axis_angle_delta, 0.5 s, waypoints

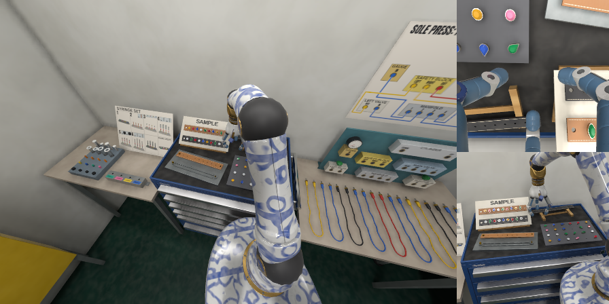R 561 12 1054, 3 -1 -100, 79 61 2, 64, tips 0 -40 147, 35 20 147, -34 20 147. Base. Camera 18 137 1605, 66 -11 -74, -17 -99 0

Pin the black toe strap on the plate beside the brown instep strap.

position: 9.6 -16.4 -0.1; rotation: -0.16 -0.23 0.96 6.2; gripper: 6.4; thumb: 0.0 -0.1 0.0; index: 0.0 0.0 0.0; middle: 0.0 -0.1 0.0
base: 0.0 0.0 0.0
